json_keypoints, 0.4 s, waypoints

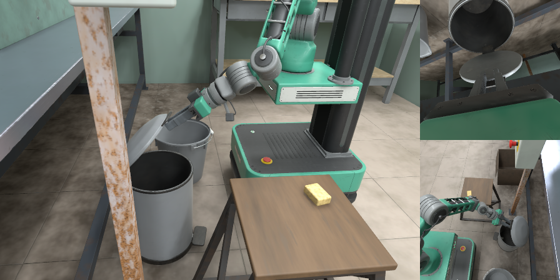R 552 299 527, 78 -17 -61, 21 98 0, 22. Camera 531 1130 945, -11 -86 -50, -99 11 3
{"arm": {"points": [458.8, 319.0, 599.8, 547.5, 278.5, 526.7, 556.2, 319.7, 526.7]}}

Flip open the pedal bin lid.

{"arm": {"points": [546.0, 300.2, 650.6, 634.9, 259.5, 577.9, 643.7, 300.7, 577.9]}}
